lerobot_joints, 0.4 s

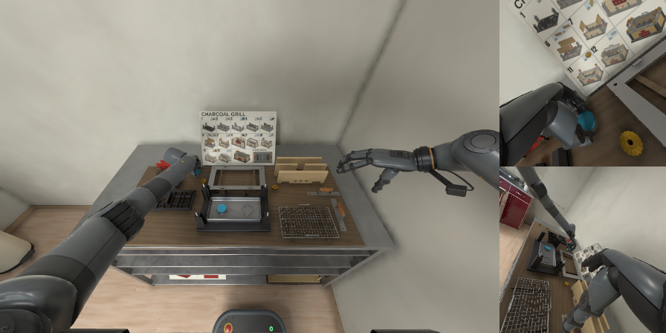R joints -17 80 24 117 124 -60 -49, 468 -334 303, 15 26 -95, 48 82 30, 96, tips 17 -13 122, 29 106 123, 6 107 125, -18 107 121. L joints 47 29 -44 43 41 -38 23, 754 293 35, 1 1 -100, -100 1 -1, 37, tips 17 -18 124, 26 -73 125, 6 -70 125, -13 -40 66. Torso joints 775. Base. Head 0 45. Camera 131 0 692, 71 0 -71, 0 -100 0
{"right_j1.pos": -17.4, "right_j2.pos": 80.1, "right_j3.pos": 23.5, "right_j4.pos": 116.7, "right_j5.pos": 124.1, "right_j6.pos": -60.3, "right_j7.pos": -49.2, "right_grip.pos": 100, "right_thumb_x.pos": 16.8, "right_thumb_y.pos": -12.7, "right_thumb_z.pos": 121.9, "right_index_x.pos": 29.1, "right_index_y.pos": 106.0, "right_index_z.pos": 123.5, "right_middle_x.pos": 5.6, "right_middle_y.pos": 107.0, "right_middle_z.pos": 124.6, "right_ring_x.pos": -18.0, "right_ring_y.pos": 106.8, "right_ring_z.pos": 121.1, "left_j1.pos": 47.1, "left_j2.pos": 29.1, "left_j3.pos": -44.1, "left_j4.pos": 43.3, "left_j5.pos": 41.0, "left_j6.pos": -38.4, "left_j7.pos": 22.8, "left_grip.pos": 38, "left_thumb_x.pos": 16.9, "left_thumb_y.pos": -18.2, "left_thumb_z.pos": 123.9, "left_index_x.pos": 25.9, "left_index_y.pos": -73.1, "left_index_z.pos": 124.5, "left_middle_x.pos": 5.6, "left_middle_y.pos": -69.7, "left_middle_z.pos": 125.0, "left_ring_x.pos": -13.1, "left_ring_y.pos": -40.3, "left_ring_z.pos": 66.5, "t1.pos": 774.8, "forward.pos": 0.0, "left.pos": 0.0, "turn_left.pos": 0.0, "pan.pos": 0.1, "tilt.pos": 45.1}

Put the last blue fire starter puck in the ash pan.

{"right_j1.pos": -17.3, "right_j2.pos": 80.1, "right_j3.pos": 23.5, "right_j4.pos": 116.7, "right_j5.pos": 124.1, "right_j6.pos": -60.3, "right_j7.pos": -49.2, "right_grip.pos": 100, "right_thumb_x.pos": 16.8, "right_thumb_y.pos": -12.7, "right_thumb_z.pos": 121.9, "right_index_x.pos": 29.1, "right_index_y.pos": 105.9, "right_index_z.pos": 123.5, "right_middle_x.pos": 5.6, "right_middle_y.pos": 107.0, "right_middle_z.pos": 124.6, "right_ring_x.pos": -18.0, "right_ring_y.pos": 106.8, "right_ring_z.pos": 121.1, "left_j1.pos": 47.1, "left_j2.pos": 29.1, "left_j3.pos": -44.1, "left_j4.pos": 43.3, "left_j5.pos": 41.0, "left_j6.pos": -38.4, "left_j7.pos": 22.8, "left_grip.pos": 20, "left_thumb_x.pos": 16.9, "left_thumb_y.pos": -28.3, "left_thumb_z.pos": 122.0, "left_index_x.pos": 25.9, "left_index_y.pos": -67.8, "left_index_z.pos": 124.3, "left_middle_x.pos": 5.6, "left_middle_y.pos": -68.3, "left_middle_z.pos": 123.5, "left_ring_x.pos": -13.1, "left_ring_y.pos": -40.3, "left_ring_z.pos": 63.5, "t1.pos": 774.8, "forward.pos": 0.1, "left.pos": 0.0, "turn_left.pos": 0.0, "pan.pos": 0.1, "tilt.pos": 45.2}
